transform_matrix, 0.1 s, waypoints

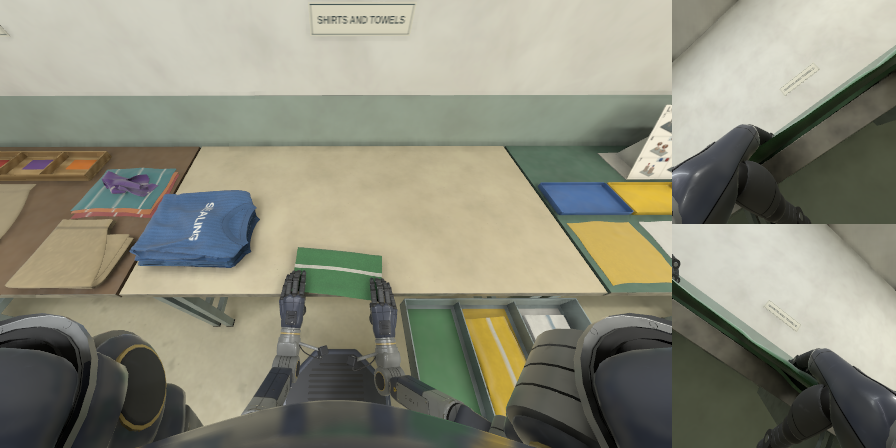R 348 -124 774, 88 4 -47, 47 1 88, 94, tips 15 -7 125, 21 101 126, 4 102 125, -13 101 121, -27 99 105. L 374 113 774, 88 -5 -47, -47 2 -88, 93, tips 15 8 124, 21 -99 126, 4 -101 125, -13 -101 121, -28 -99 105. Base. Head 0 54. Camera 103 0 1520, 58 0 -81, 0 -100 0
right matrix: -0.042 0.468 0.883 0.348 0.999 0.014 0.040 -0.124 0.007 0.883 -0.469 0.774; gripper: 0.094; thumb: 0.015 -0.007 0.125; index: 0.021 0.101 0.126; middle: 0.004 0.102 0.125; ring: -0.013 0.101 0.121; little: -0.027 0.099 0.105
left matrix: -0.051 -0.467 0.883 0.374 -0.999 0.022 -0.047 0.113 0.002 -0.884 -0.468 0.774; gripper: 0.093; thumb: 0.015 0.008 0.124; index: 0.021 -0.099 0.126; middle: 0.004 -0.101 0.125; ring: -0.013 -0.101 0.121; little: -0.028 -0.099 0.105
base: 0.000 0.000 0.000
head: 0.000 0.950

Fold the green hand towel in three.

right matrix: -0.042 0.471 0.881 0.348 0.999 0.015 0.040 -0.124 0.006 0.882 -0.471 0.773; thumb: 0.015 -0.009 0.124; index: 0.021 0.101 0.125; middle: 0.004 0.100 0.125; little: -0.027 0.101 0.105
left matrix: -0.052 -0.478 0.877 0.375 -0.999 0.022 -0.047 0.113 0.003 -0.878 -0.479 0.774; gripper: 0.096; thumb: 0.015 0.008 0.125; index: 0.021 -0.105 0.123; ring: -0.013 -0.101 0.122; little: -0.027 -0.101 0.104
head: 0.017 0.949
